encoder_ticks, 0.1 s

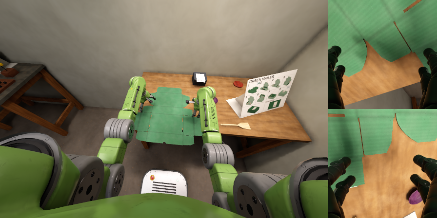R joints -2 -11 71 41 30 -102 34, 592 -189 74, 29 -2 -96, 96 -1 29, 100, tips 18 -58 147, 18 58 147, -18 58 147, -18 -57 147. L joints 1 5 71 15 33 -99 -8, 616 189 61, 16 -5 -99, -78 61 -16, 126, tips 18 74 146, 18 -74 147, -18 -74 147, -18 74 147. Torso joints 725. Base. Camera 105 6 760, 56 5 -83, 9 -100 0
2028,1921,2857,2517,2390,891,2432,100,18,-58,147,18,58,147,-18,58,147,-18,-57,147,2054,2105,2858,2224,2429,924,1956,126,18,74,146,18,-74,147,-18,-74,147,-18,74,147,725,0,0,2048

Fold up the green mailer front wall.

2000,1827,2911,2567,2390,867,2471,98,18,-56,147,18,58,147,-18,58,147,-18,-57,146,2019,2068,2886,2234,2440,888,1893,126,18,74,146,18,-74,147,-18,-74,147,-18,74,147,725,0,0,2048
